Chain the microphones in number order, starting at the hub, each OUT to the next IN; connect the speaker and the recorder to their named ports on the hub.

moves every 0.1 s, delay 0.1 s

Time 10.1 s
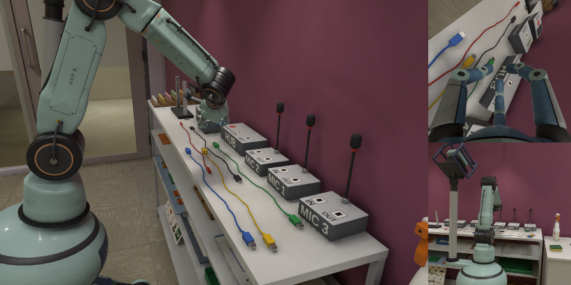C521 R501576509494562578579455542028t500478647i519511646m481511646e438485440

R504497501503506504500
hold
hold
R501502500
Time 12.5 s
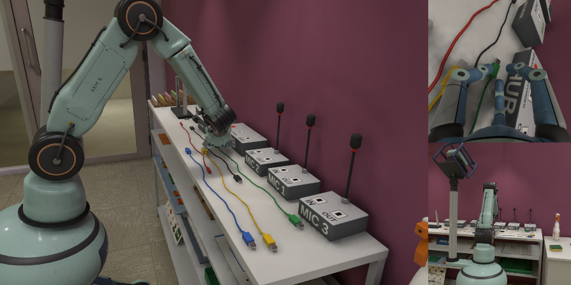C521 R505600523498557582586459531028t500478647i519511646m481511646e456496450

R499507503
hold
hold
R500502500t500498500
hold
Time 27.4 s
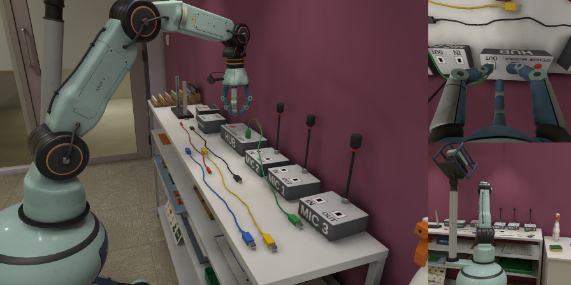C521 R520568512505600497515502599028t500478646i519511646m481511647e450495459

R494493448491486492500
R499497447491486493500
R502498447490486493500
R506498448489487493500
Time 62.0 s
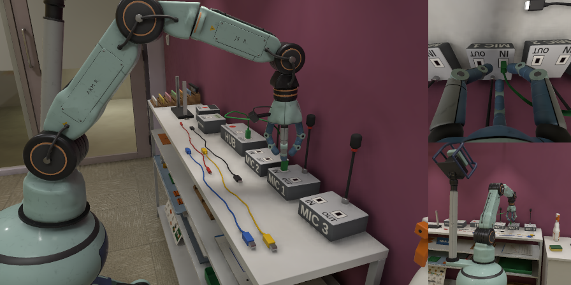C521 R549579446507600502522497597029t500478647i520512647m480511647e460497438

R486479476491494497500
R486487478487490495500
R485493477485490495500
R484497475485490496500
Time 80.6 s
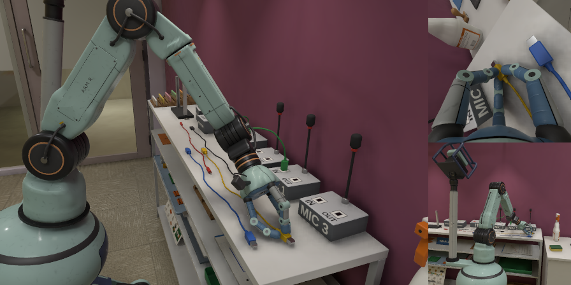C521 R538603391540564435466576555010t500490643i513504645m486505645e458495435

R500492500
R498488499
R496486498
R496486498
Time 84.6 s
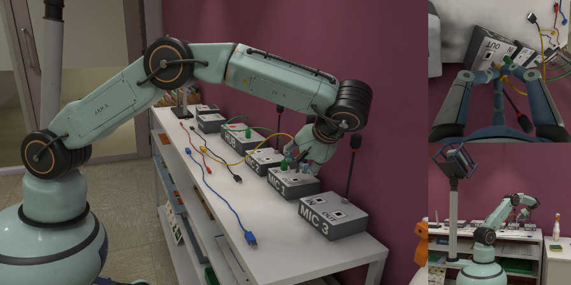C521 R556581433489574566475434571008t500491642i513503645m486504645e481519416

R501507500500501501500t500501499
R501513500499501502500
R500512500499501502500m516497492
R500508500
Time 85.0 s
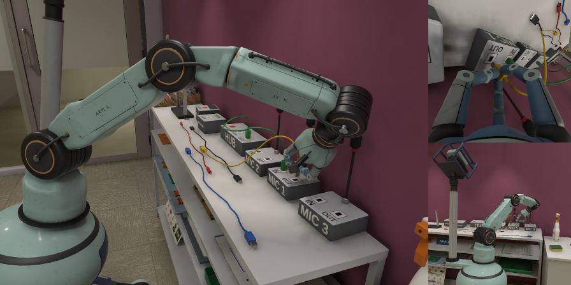C521 R556584433488575566477434571008t500491642i513503645m486504645e482520416

R500507500t500501500
R500507500
R500506500
R500506500t500502499i486496493m514495493
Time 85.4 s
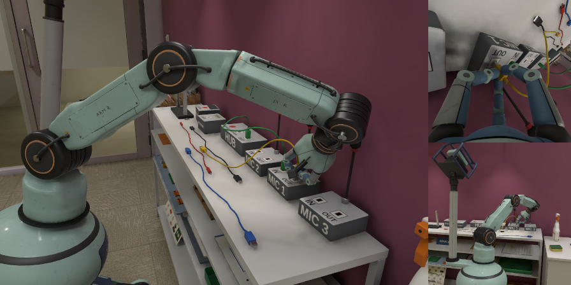C521 R556587433488574566478434571008t500491642i513504645m486505645e483521416

hold
R500504501
R500503501
hold
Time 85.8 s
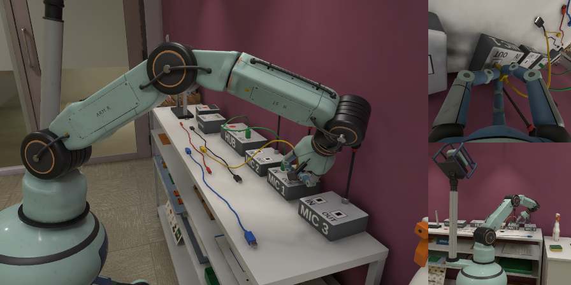C521 R556588433488574566478434571008t500492642i513503644m486505645e483521415

hold
R500501500t500499500i488497494m512496494
Rt500499501i492499497m508498497
R500500501t500500501i497500499m503499499
Rt500499500i501501500m499501500
Rt500497500i502502500m498502500
Rt500496500i503502500m497502500
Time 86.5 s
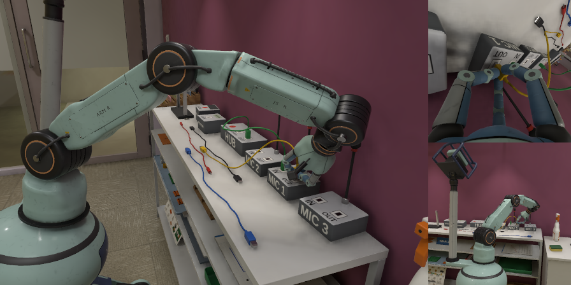C521 R556588433488575566478434571010t500491642i514504645m485505645e483521416

R500500500
Ri501501500m499500500
Rt500496502i501503501m499502501
Rt500494503i502504501m499503501
Rt500493503i502504501
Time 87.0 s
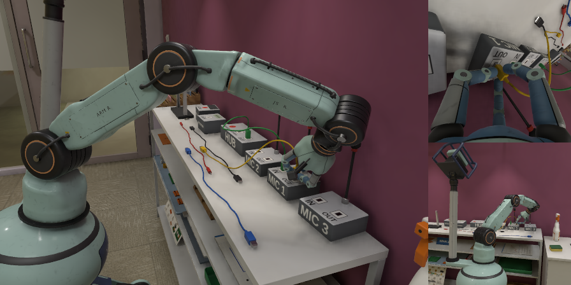C521 R556588433488575566478434571017t500487643i517506645m482507645e483521416

R500499500t500495502m499502501
Rt500496502i501502501
R500499500499500500500t500498501
R500497501495503500500
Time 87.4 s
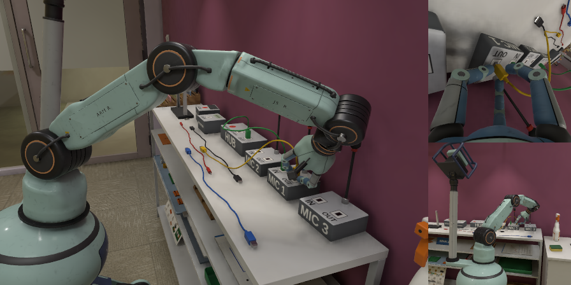C521 R556588433488575566478434571025t500480646i518510646m481510646e483521416

R500496502490507501500m500501500
R499495502487509501500
R499495502485509500500
R499495502485509500500
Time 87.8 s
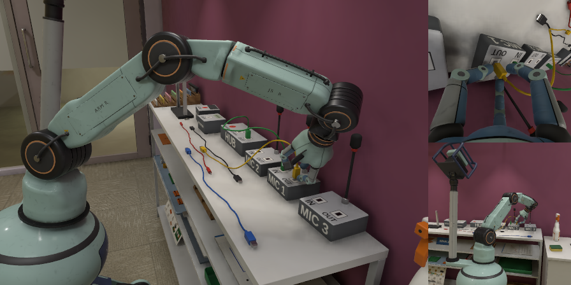C521 R556587434493582557485443581027t500479647i519511647m481511647e479515419

R500495502485510501500
R500495503486510501500
R500495503486509501500
R499495503485509501500
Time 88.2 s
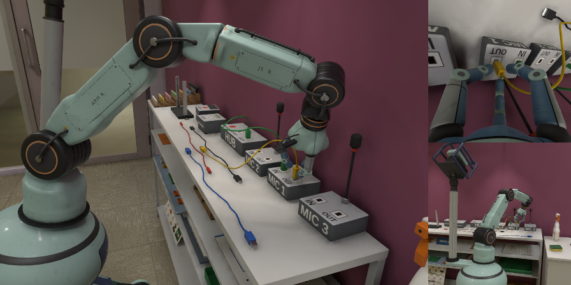C521 R556585434499592538498462592027t500479647i519511647m481511647e474508425

R499496503485510501500
R500496503485510501500
R500495503486509500500
R500496503488508500500
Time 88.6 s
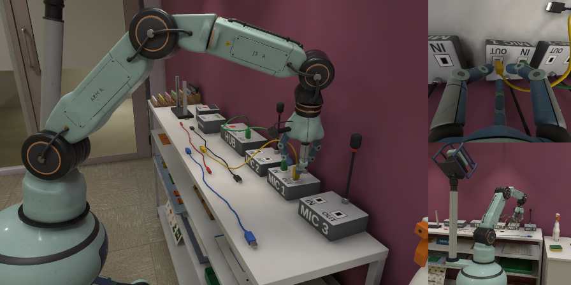C521 R556583435501599517513483598027t500479647i519511647m481511647e471505431

R500497502490506500500
R500498501494504500500
hold
R500500500499500501500
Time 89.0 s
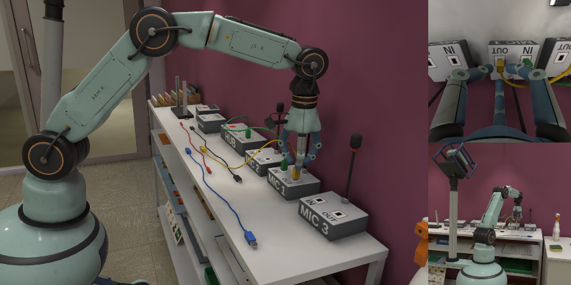C521 R556582435502600502522497597027t500479647i519511647m481511647e470504434

hold
R500500500500500500500
hold
Rt500505500i495497500m504497500
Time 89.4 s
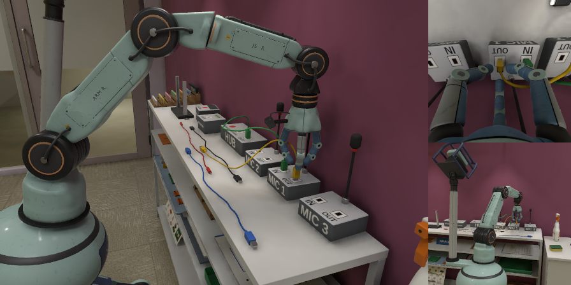C521 R556582435501600502523498597027t500479647i519511647m481511647e470504434

hold
R500501500t500505500i495497500m504497500
Rt500505500i495497500m505497500
Rt500505500i495497500m505498500
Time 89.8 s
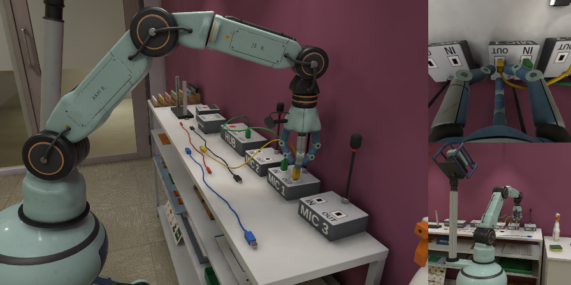C521 R556582435501600502523498597018t500483647i515508647m485509647e470504434

Rt500505500i495497500m505497500
Rt500505500i495497500m505497500
Rt500505500i495497500m505497500
Rt500505500i494497500m505497500
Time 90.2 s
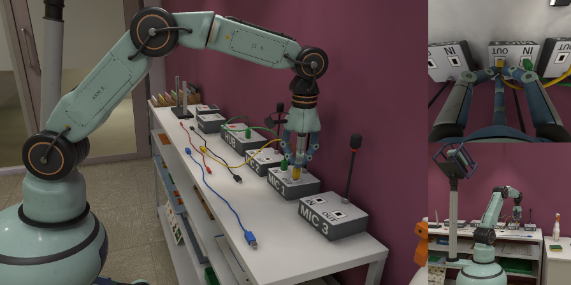C521 R556582435501600502523498597005t500489647i509505647m490506647e470504434

Rt500501499i496498499m501499499
R499502500t500510495i487493493m512493493
R499507500t500518490i478487484m522487485
R500512500t500524485i472483476m529484477
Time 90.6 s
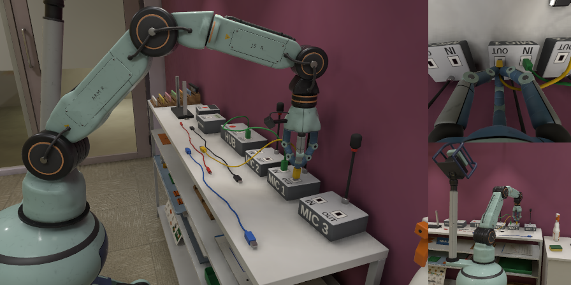C521 R556582435502600502523498597001t500491647i507504648m492504647e470504434

R500516500
R500519501t500523486i472483477
R500520500
R501524500
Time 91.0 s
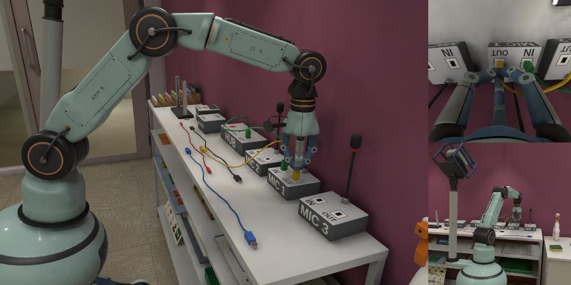C521 R556584435502600502523498597000t500493646i507505647m492504647e470504434

hold
R502524500
hold
hold
R502518500t500528480i465478467m536480467
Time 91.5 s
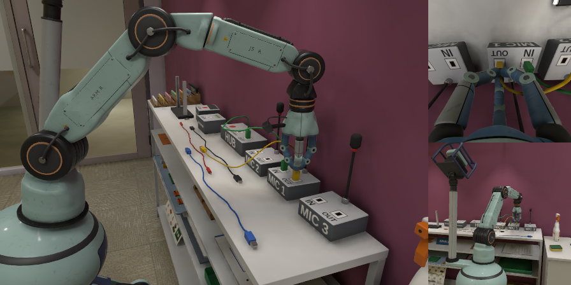C521 R555584435503600502523497597000t500493646i507505647m492504647e470504434

R502512500t500529479i465478466
R501506500t500519487i474484478m527485478
R501501500t500499497i496496494m506497494
R501501500t500485500i512506499m489507499
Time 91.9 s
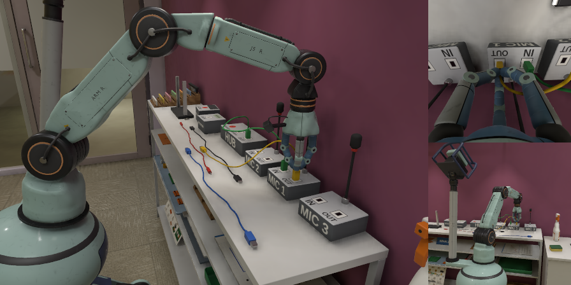C521 R556584435502600502523498597000t500493646i507505647m492504647e470504434

R501501500t500483501i515508500m487509500
R501498499t500484502i516509502m485510502
R500497500500500499500t500494501i508504501m493505501
R498496500502500494500i502501500
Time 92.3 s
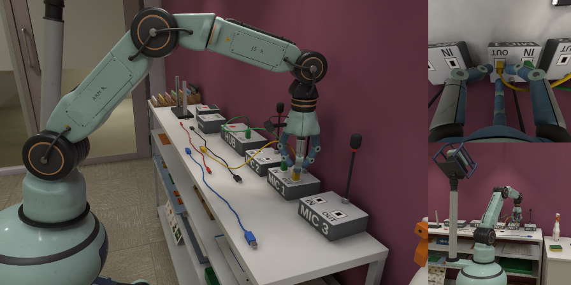C521 R556584435501600502523498597029t500476646i520511646m481511646e470504434

R496494500504500488500t500502500m501499500
R493493503505500485500i499500500
R491494508505500485500t500501500
R491496514504500486500
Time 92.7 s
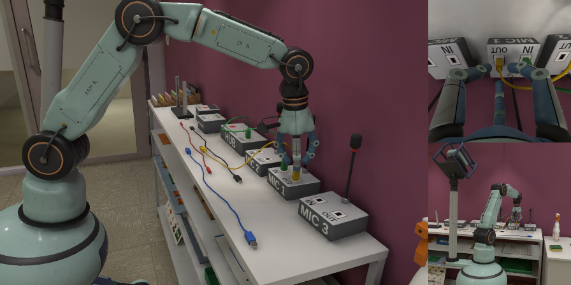C521 R555582436516598506522490597033t500476647i522512646m479512646e461497434

R491497517503500490500
R493499519501500497500
R496501519499500504500
R500503518497500510500
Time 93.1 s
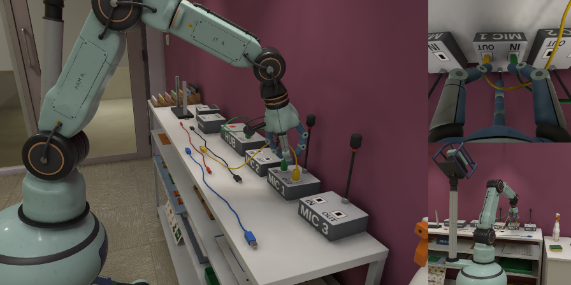C521 R551580443530595510520483597032t500476647i521512646m479512646e451491436

R501504515496500513500
R502505510495500513500
R502505506495500511500
R502504503497500507500
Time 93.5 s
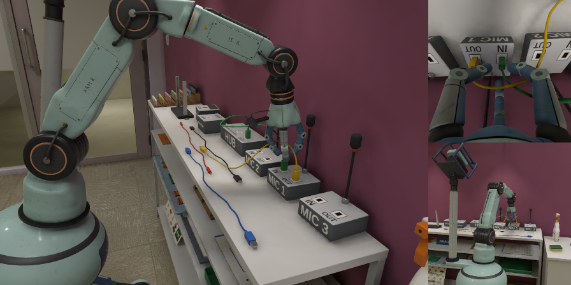C521 R551582449514599505522492597032t500476647i521512646m479512646e459496438

R501502502499500504500
hold
hold
hold
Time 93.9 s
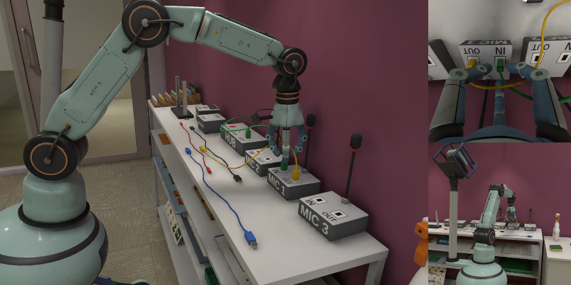C521 R551583450506600502522497597032t500476647i521512646m479512646e464499440

hold
hold
R500498500
R500495500
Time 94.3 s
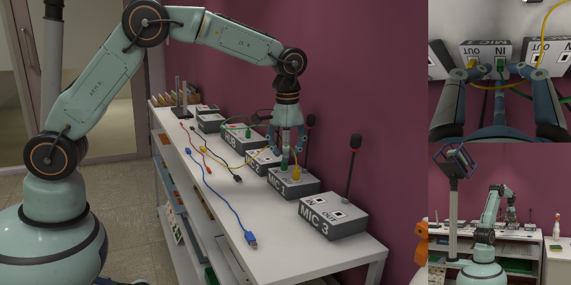C521 R551583450507600502522497597032t500476647i521512646m479512646e464499440

R500486499t500506498i494496498m506497498
R499476499t500502500i498499500m502499500
R496464499t500507498i492495497m508495497
R492457500502501500500t500499501i501501501m499501501
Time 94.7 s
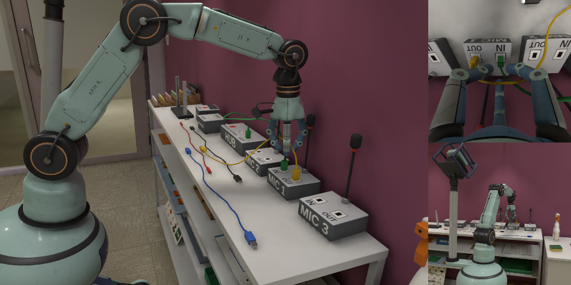C521 R551577450507600502522497597025t500480646i518510645m482510645e462498439

R480464506507505502500t500498501
R467475513512508504500
R459487518514509505500m498501501
R456495521515509506500
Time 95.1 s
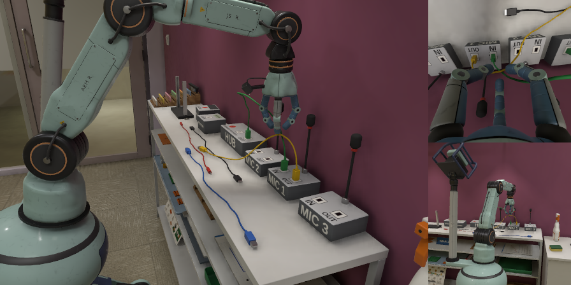C521 R543562453505599511529488595026t500479647i518511646m482511646e454492438

R458500525514509506500
R460502529514509507500
R462502534515508508500
R466502536514508508500
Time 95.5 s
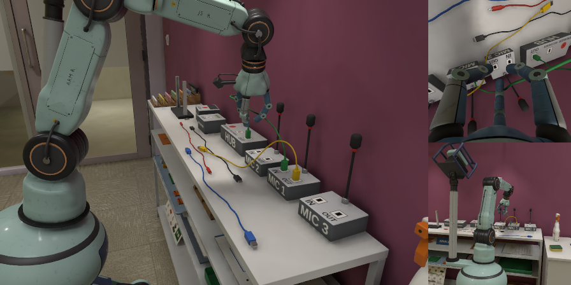C521 R524561464500595532543471586027t500478647i519511646m481511647e440485437

R470503538514508508500
R472504540514508509500
R472505541514508509500
R473506541513507509500
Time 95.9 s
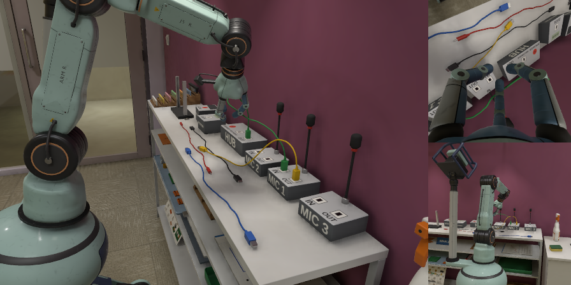C521 R510562482495586551557461572027t500478647i519511646m481511647e432483437

R474511539513507510500
R475520536514507511500
R482533525514506511500
R489544513513506511500
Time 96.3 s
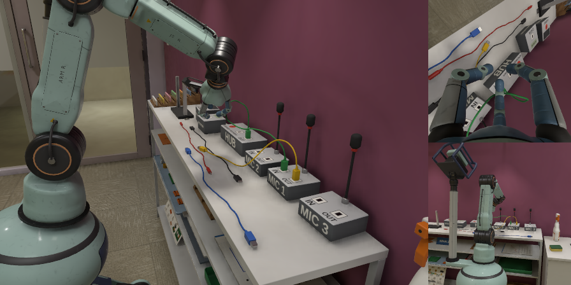C521 R499566499490573568570457557027t500478647i519511646m481511647e430482437

R496549503511505509500
R500547497509504507500
R500535495505502504500
R500522496
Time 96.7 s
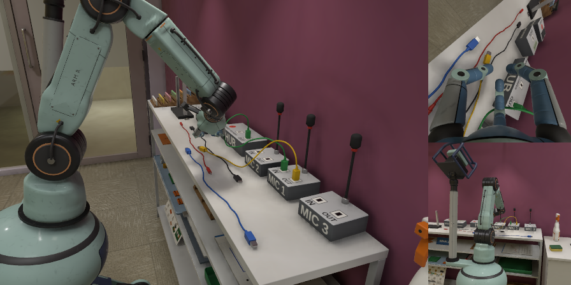C521 R496585502486558580580458544027t500478647i519511646m481511647e445488440

R500512499
R500505500
R500502500
hold
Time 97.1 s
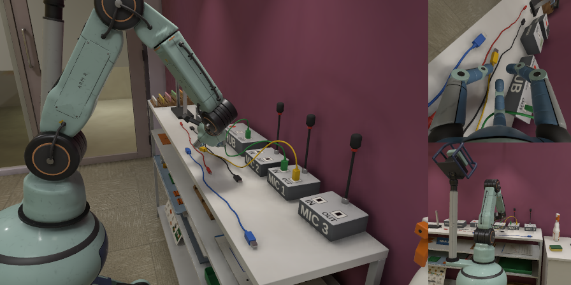C521 R496592501486557581580459543027t500478647i519511646m481511647e449490441

hold
R497502510494496499500t500505500i496498500m505498500
R493504521489493497500
R492505528486492495500t500506500i496498500m505497500
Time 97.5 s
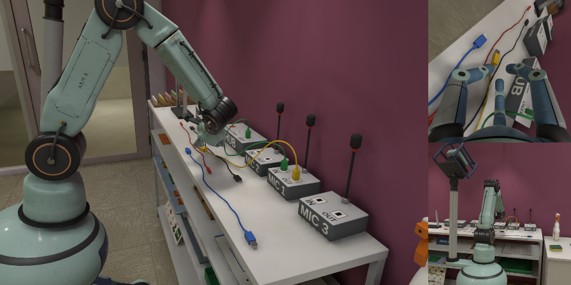C521 R495592504484562577578461549023t500481647i518510646m483510647e449490441

R492506529485491495500i496497500m503498500
R492506529485491495500t500504498i496497498m505497497
R491506529485491495500t500510495i488493494m512493493
R491505529485491495500t500500501i499500500m500500501
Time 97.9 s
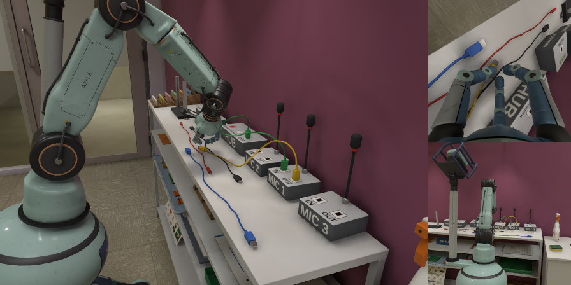C521 R492596516480579558568468566011t500486646i512507645m489507645e447490447

R492506528486491495500t500497502i502501502m497502503
R493509521490494496500
R495512513495497498500
R496512507
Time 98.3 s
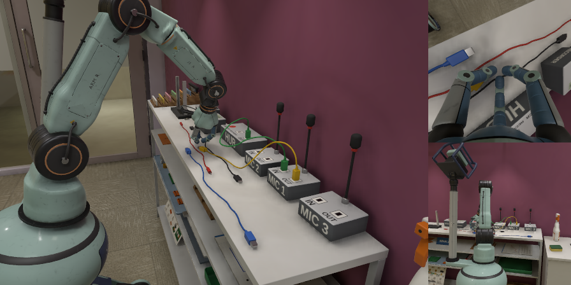C521 R489599526480589541558477578012t500486647i512507646m488507647e447492455

R497512504t500498500i502502501m497501500
R497507502500500500500
Rt500495500i504503500m496502500
R497501499t500494501m495502500
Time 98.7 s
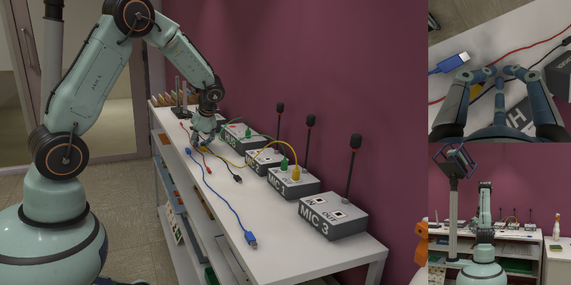C521 R487603528480589540558478579014t500486646i514508647m487508646e449494457

R497501497t500491501i505502500m493504500
R497501495t500490501i504502500m492504500
R498501494t500488501i505502500m491504500
R500500492501500501500t500489502m492503501
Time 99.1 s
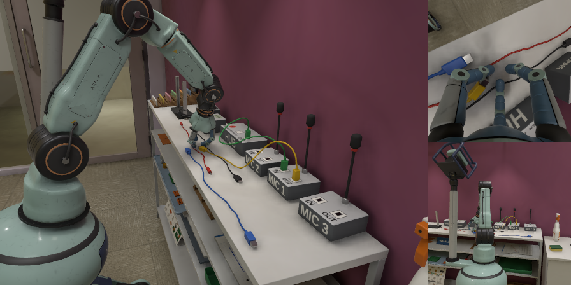C521 R486603527480589540558478579026t500480645i518511647m482512646e448493457

R502500491503500502500t500489502i503502500m492503501
R505501489505500503500
R507502488507500504500t500499501i495498499m501498500
R508502487510500505500t500509498i487493495m511493496
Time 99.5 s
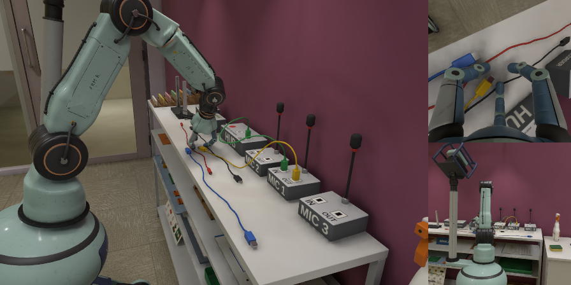C521 R488602523477586545559475577038t500472646i522513647m476515646e449493455

R509502487512500506500t500518494i477487488m522486490
R509502487514500507500t500522489i474484482m527484483
R508501488516500508500t500494503i507504504m493504504
R507501490515500507500t500492504i520511510m488504506
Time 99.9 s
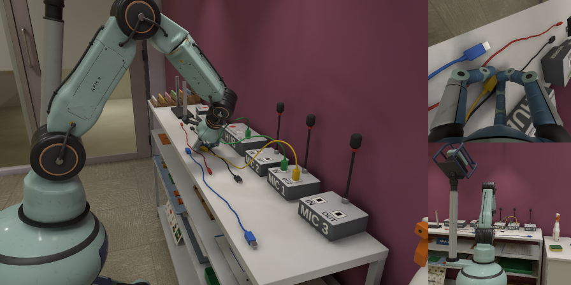C521 R491603518469573560561467572003t500484643i500500635m491509640e454495452

R506501491512500506500t500493505i522513512m487503508
R504501493509500505500t500497502i510506504m494501503
R503502495506501503500t500498502i502501501
R502503497503501501500t500498501
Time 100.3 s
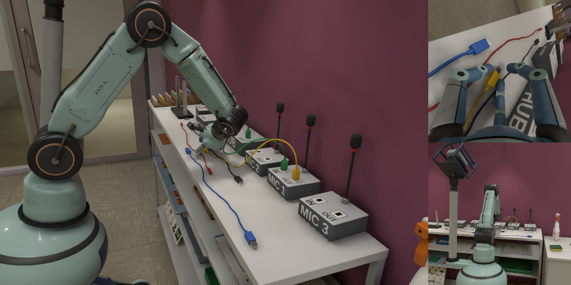C521 R493602515463559572564460565029t500478647i520512647m481513647e461500450

R501503498501500501500
Rm497498501
Rt500496501
R500502500m496497500
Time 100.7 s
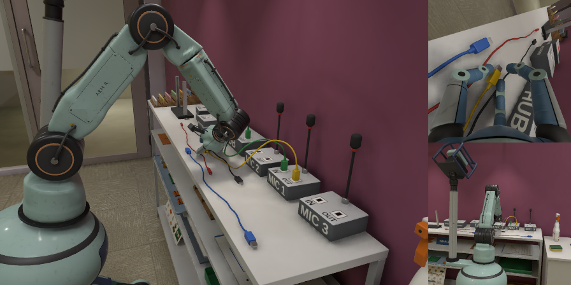C521 R493602514463557573565459564027t500479647i520511647m482512646e463501449

hold
Rt500496501m496496500
hold
Rm495496501
R501502498t500495501
R503502495
R504502494
R504501495
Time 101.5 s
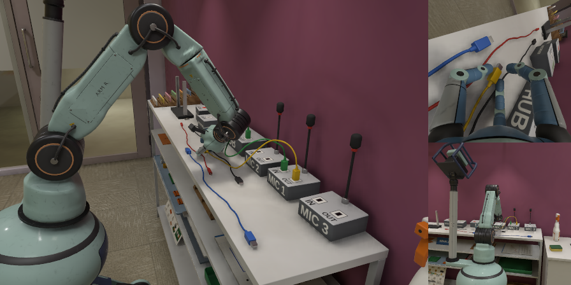C521 R494602513463557573565459564028t500478646i520511647m482511646e463501449

hold
Rm495498501
R500502499t500504501i494497500m503496501
R500503499t500511500i490495500m508495500
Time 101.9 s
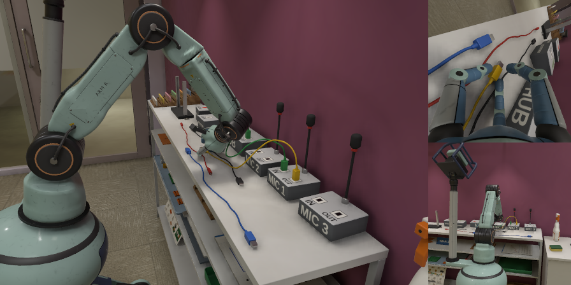C521 R495602512463557573565459564028t500477647i519511647m482510647e463501449

Rt500512500i495497500m505498500
Rt500506499i494497499m506497499
Rt500504498i495497498m506495498
Rt500507496i491495496m510492495
